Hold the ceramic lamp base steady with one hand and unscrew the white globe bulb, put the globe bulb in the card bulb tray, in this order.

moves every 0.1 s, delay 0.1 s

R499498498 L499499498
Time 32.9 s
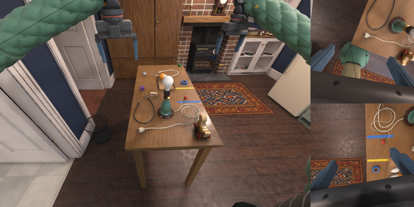C541 R594552413500600500403500477110e667550325 L467546366500600500597500523110e361539320

R497498498500504500500 L500500499501501500500
R493498497500510500500e497493504 L501503500502502499500e499498499
R486498496500520500500e497484502 L502508500504504498500e494494495
R480497493500531500497e495485505 L502512500506505497496e491493492
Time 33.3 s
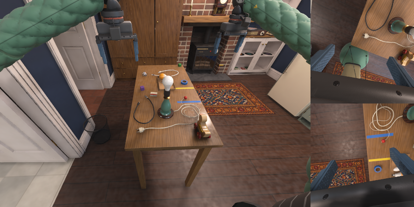C541 R592553413500600500401500487110e667549325 L468547367501600502598499521110e360539320

R475498491500539500500e492493510 L503516501508507496500e489494490
R472499491500544500500e489497513 L505519502510509496500e490496491
R470500492500547500500e488498515 L507523503511510495500e490505492
R470499492500548500500e487498516 L508526504513511494500e489518493
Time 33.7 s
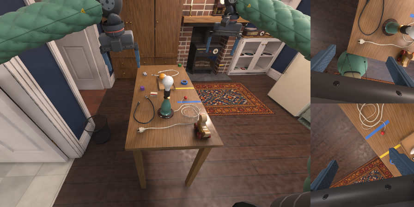C540 R581552410500600500411500545107e665544327 L470555368506599514599492509106e355535315

R469499491500549500496e486497516 L509528504514512494495
R468499490500549500500 L509528503514512494500
R470498490501548500500 L509527503514512494500
R470498491501548500500 L510527504514513493500
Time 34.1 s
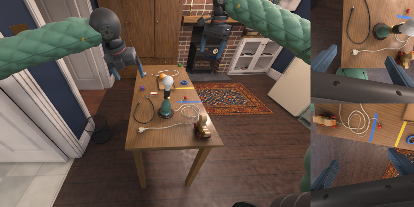C540 R568553406500600500464501593103e661542332 L474568370519593531598484489101e350543311

R469498491500549500497 L512528504514513493495
R469499491500549500500e484495516 L512527505514512494500
R469499491500549500500e484492515 L513527505514513494500
R471499491500548500500e485494514 L514525505514513494500
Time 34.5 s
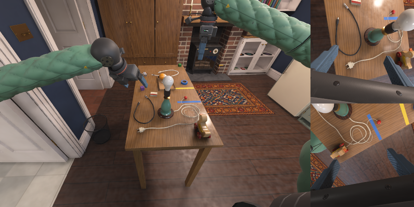C540 R556553403501600500535500594100e656540337 L480580373534583544592480467096e345557308

R469499490500549500500e482494516 L515526506514513494500
R470499491500548500497 L515524507514512494495
R469499491500548500500 L517524507514512493500
R469499490500549500500 L518524507514513493500
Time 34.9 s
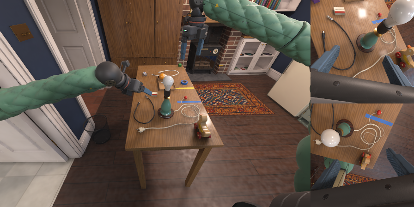C540 R543553400500600499589500546097e650536342 L487591376550569552582482446091e343571304

R470500491501548500500 L518522508514512494500
R471502491501548500496e482492513 L519521508514512494495
R470506491500550500500e480492514 L521521508514513493500
R471509491500551500500e480495514 L521519509514513493500
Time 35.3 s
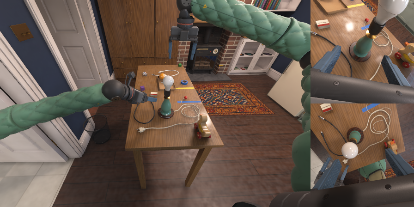C540 R531554396500600500597500476093e643533347 L495601380565553554569488428086e344585301

R474515492500550500500e484499512 L520517509513512494500
R479520493500549501500e486502510 L519515509512510495497
R485523495500547501500 L518512508510508496500
R491522496500541500497 L515510506506505497500
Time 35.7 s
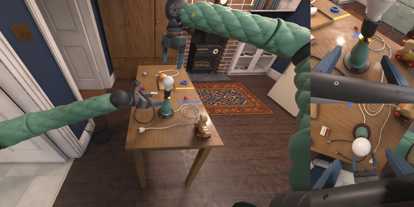C540 R520562393500600500555500416093e637531351 L504609384578538550555498416083e348594301

R496516497500531500500 L510507505
R498511498500521500500 L507505503
R499505498500511500500 L504501501
L501499499
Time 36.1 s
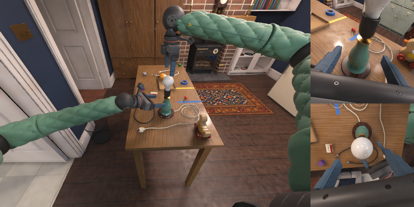C541 R519570393500600500516500401090e637533352 L509612387580535549552500415083e352597304

R499499499
hold
hold
hold
hold
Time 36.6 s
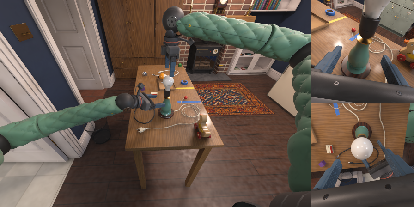C541 R519570393500600500516500401090e637533352 L509612387580535549553500415083e352598304

hold
R498497497 L500498498
R498496497 L499497498
hold
L499498498
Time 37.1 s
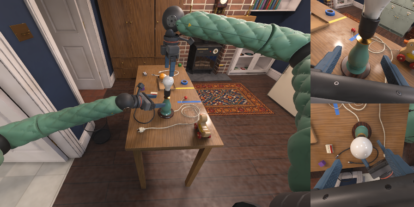C540 R519569393500600500516500401090e637533352 L508612387580535549553500415083e352598304

hold
hold
R499504499 L505501502
R499511499 L510503505501501500494
R500519500 L518507509
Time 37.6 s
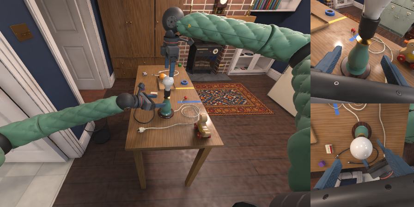C540 R519571393500600500516500401090e637533352 L510613388580534549552500415083e353598305

R500525500501501500487e500510502 L523509513500500500476
R500529499 L527510514
R499528498501500500488 L525509514500500499493
R499521498 L519507510
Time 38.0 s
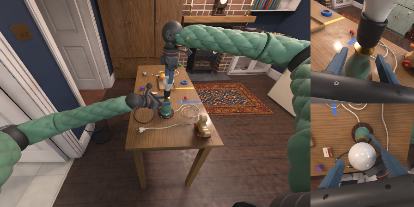C541 R519583393500600500515500401072e638537352 L520617393580534549552500414052e361602311

R499513499 L512504506501500500500
R499506498 L506501502
hold
L500498499
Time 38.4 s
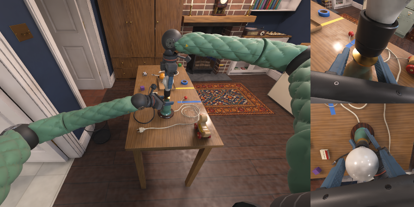C541 R519588393500600501515501401072e638541352 L525619396581534549552500414052e367604314

R499498499500500499483 L500499499500500500460
L500499499500500500460
R499499499500500500500 L499498499500500500460
L499498499500500500460
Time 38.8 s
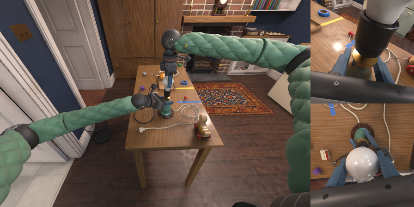C541 R519588393500600500515500401059e638540352 L525619397580534549552500414040e367604314

L500498498500500500490
R499499498500500500494 L500498498500500500490
L499498498500500500490
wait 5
R499499499500486500500
R499499499500471500500
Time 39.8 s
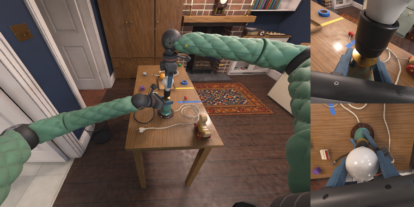C541 R519588393500600500515500401058e638541352 L525619396580534549552500414040e367604314

R500499498500457500500e498504502 L500498498
R500498498500447500500
R499499498500444500500
R499499499500445500500
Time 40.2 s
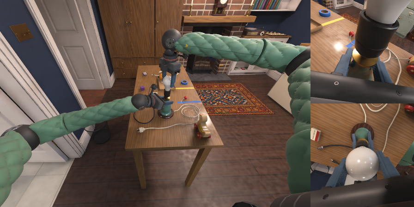C541 R519588393500600500567500426058e638542352 L525619397580534549552501415040e368605314

R499499499500444500500e497506503
R499499498500445500500
R499499498500444500500
R500499498500445500500e498505502
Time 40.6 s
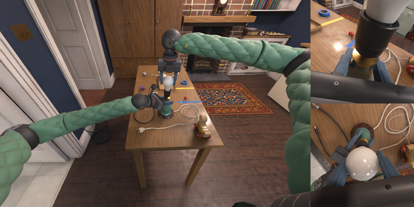C541 R518588393500600500600500501058e637544352 L525620397580534549552501415040e368605314

R500499499500444500500
R500499498500444500500
R499499498500444500500e497507503
R499499498500445500500
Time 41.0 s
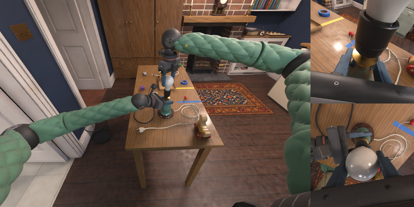C541 R519588393500600500567500574058e637545353 L525619397580534549552501415040e368604314

R499499499500445500500e496504503
R500499499500444500500
R500499498500445500500
R500499498500445500500
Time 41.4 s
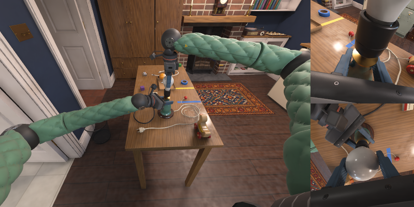C541 R518588393500600500490500599058e637546353 L525619397580534549552500415040e368604314

R500499499499444500500e496505503
R500499499499444500500
R500499498500444500500
R500499498500444500500e495503503
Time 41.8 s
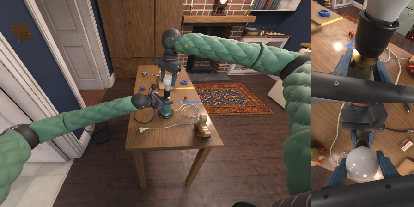C541 R519588393500600500420500559058e637548353 L525619397580534549552500415040e368604314

R500499499500445500500
R499499499500445500500
R499499499500443500500
R499499499500446500500e496505503
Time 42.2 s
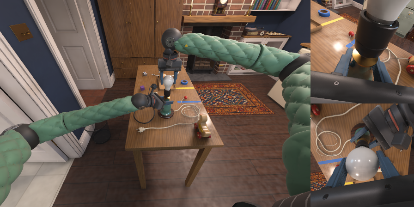C541 R519587393500600500402500480058e637548353 L525619397580534549552500415040e368604314

R500499499500453500500
R500499499500464500500
R499499499500480500500
R499499499500493500500
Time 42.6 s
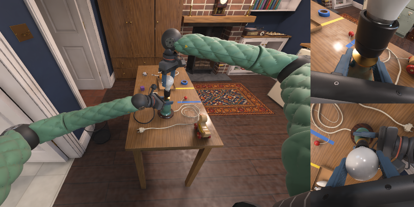C541 R519588393500600500437500422058e637550353 L525620397580534549552500414040e368605314

hold
hold
R499499499500500500514
hold
hold
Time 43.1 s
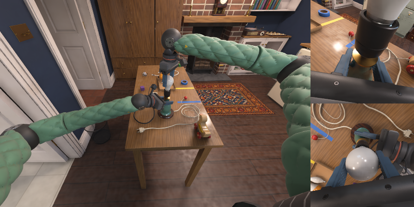C541 R519588393500600500442500418058e637550353 L525620397580534549552500414040e367605314

R500499499500503500500
R500498498500515500500
R499498498500528500500e497498502
R499498498500542500500
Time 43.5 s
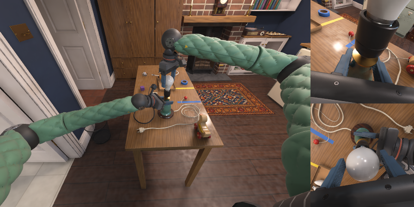C541 R519588393500600500431500428072e637550353 L525620396580534549552500414040e367604314

R499498499501552500500
R499499499500555500500e497500502
R499498499500556500500
R499498498500555500500
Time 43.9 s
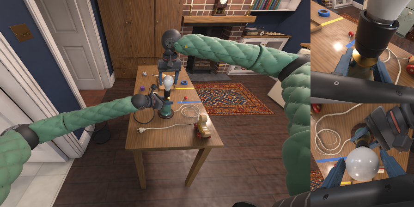C541 R519588393500600500400500495072e637549353 L525620396580534549552500414040e367604314

R499498498500556500500e497499502
R499498499500555500500
R499498499500555500500
R499499498500557500500e497501502
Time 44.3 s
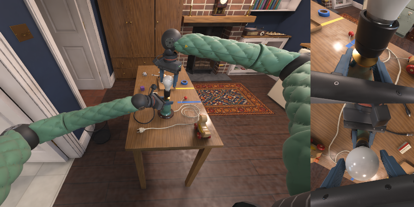C541 R519588393500600500429500570072e637547353 L525620396580534549552500414040e367604314

R500498498500557500500
R499498499500556500500e497499502
R499498499500555500500
R499498499500556500500
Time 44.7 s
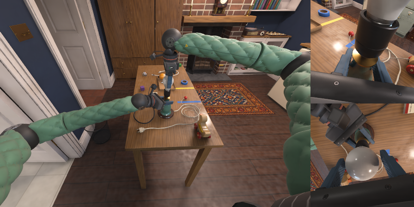C541 R519588393500600499505501600072e637546353 L525620396580534549552500414040e367604314

R499499498500556500500e496497502
R499499498500556500500
R499497499500555500500
R499498499500555499500
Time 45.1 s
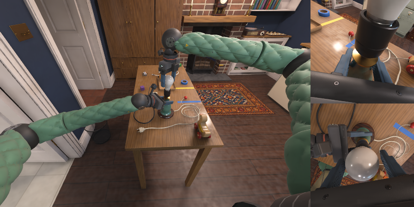C541 R519588393499600500577501564072e638544352 L525619396580534549552500414040e367604314

R499499499500557499500e495496503
R499499499500557500500
R500497499501555500482
R500498498500547500500
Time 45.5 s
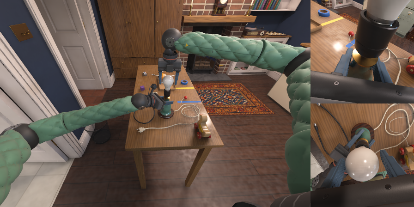C541 R519588393499600500599501485072e638542352 L525619396580534549552500414040e367604314

R499498498500536500500
R499499499500521500500
R499499499500509500500
R499499498500501500494
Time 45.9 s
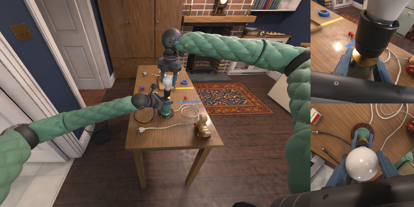C541 R519588393500600500582500443059e638542352 L525619396580534549552500414040e367604314

R499498498500496500500
R499498498500484500500e498501502
R499498499500471500500
R499498499500458500500
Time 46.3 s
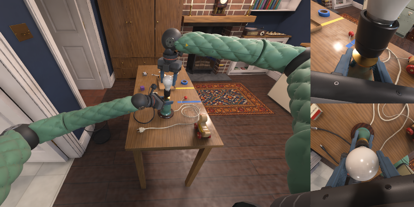C541 R519588393499600500590501457058e638542352 L525619396580534549552501414040e367605314

R499498498500449500500e497506503
R500498498500444500500
R500498498500445500500
R500498499500445500500e496505503
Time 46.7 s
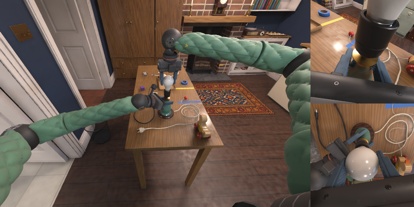C541 R519588393500600500595500531058e638544352 L525620396580534549552501414040e368605314

R499498499500445500500
R499497498500443500500
R499497498500443500500e497506503
R500497499500445500500
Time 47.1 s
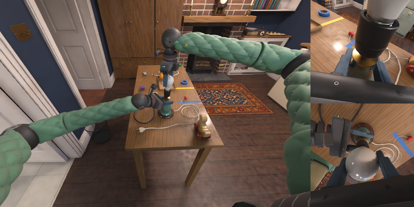C541 R519587393500600500541500591058e637545353 L525619396580534549552501414040e367604314

R500497499500444500500e498503502
R499496498500445500500
R499496498500445500500
R499496499500444500500
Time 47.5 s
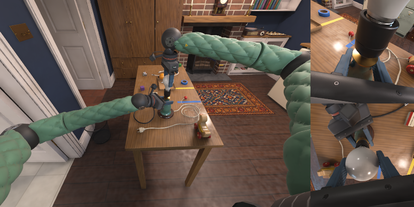C541 R519587393500600500460500591058e637546353 L525619396580534549552501414040e367604314

R500496499500445500500e496505503
R500496498500445500500e495502503
R499496498500443500500e496503503
R499496498500443500500e496505503
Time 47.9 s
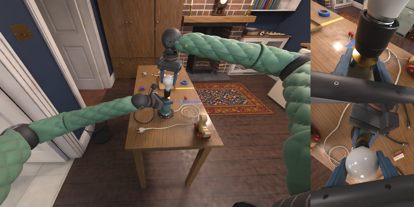C541 R519587393500600500405500532058e637547353 L525619396580534549552500414040e367604314

R499496499500444499500e495505504
R499497499500445499500e495506504
R499496499500446500500
R500497499500454500500
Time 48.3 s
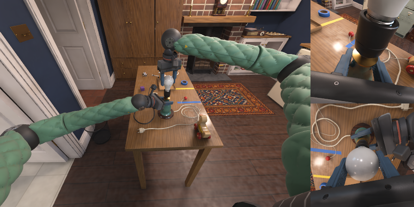C541 R519588393500600500413500451058e637550353 L525620396580534549552500414040e367605314

R500496499500464500500e497502502
R499496498500479500500
R499496498
hold
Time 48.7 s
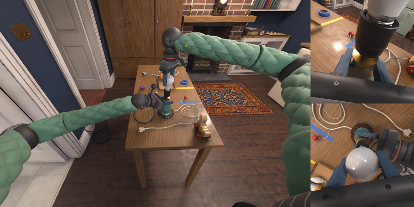C541 R519587393500600500442500419058e637549353 L525619396580534549552500415040e367604314

hold
R499498499500500500514
R499499499500499500500
hold
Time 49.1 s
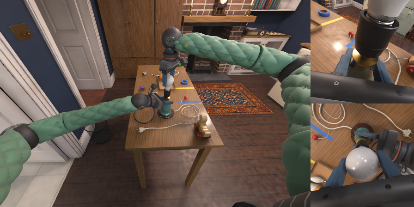C541 R519587393500600500442500418072e637549353 L525619396580534549552500414040e367604314

R500500498500503499500
R500500498500515499500
R499499499500528500500
R499498499500542500500
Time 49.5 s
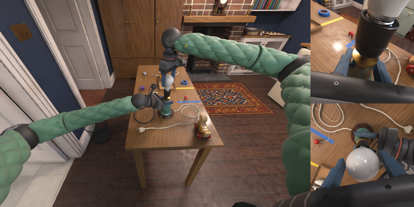C541 R519587393501600500431500428072e637549353 L525619396580534549552500414040e367604314

R499498499500551500500e497497502
R499498498500555500500
R499498498500556500500
R499499498500556500500
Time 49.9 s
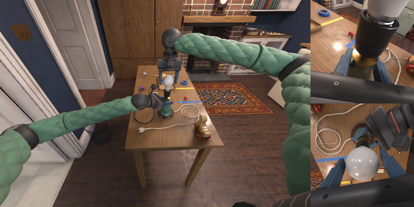C541 R519588393500600499400500495072e637548353 L525620396580534549552500414040e367604314

R499498499500556500500e497500502
R499498499500556500500
R499498499501555500500e496496502
R500498498500556500500
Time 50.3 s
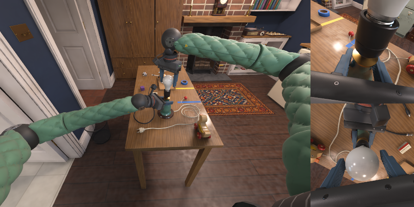C541 R519588393500600499429501571072e637548353 L525620396580534549552500414040e367604314

R500497498500556500500
R499498499500557500500
R499499499500556500500e497499502
R499499499500556500500
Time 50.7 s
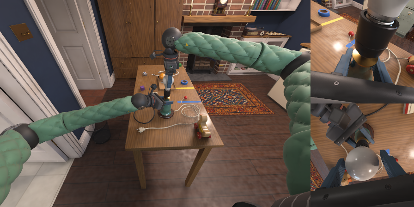C541 R519587393499600499505501600072e637546353 L525619396580534549552500414040e367604314

R499498499500556500500
R499498498500556500500e497499502
R499498498500555499500
R499498499500556499500
